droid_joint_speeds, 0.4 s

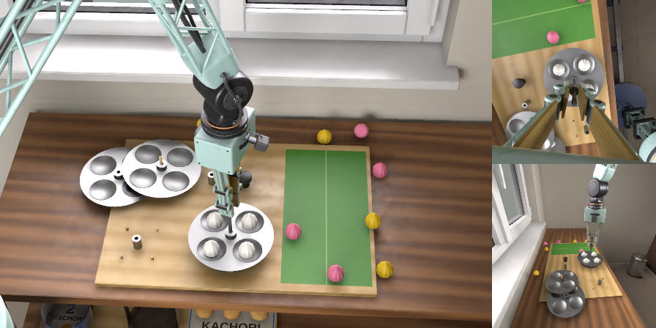R joints 52 38 124 0 19 56, 414 -493 170, 0 1 -100, -95 31 1, 18. Torso joints 227. Base. Camera -663 -647 1509, 66 7 -75, 8 -100 -2

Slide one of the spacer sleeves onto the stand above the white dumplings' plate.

[0.00, 0.24, 0.00, 0.00, -0.24, 0.00, 0.95, 0.000, 0.000, 0.000, 0.000]
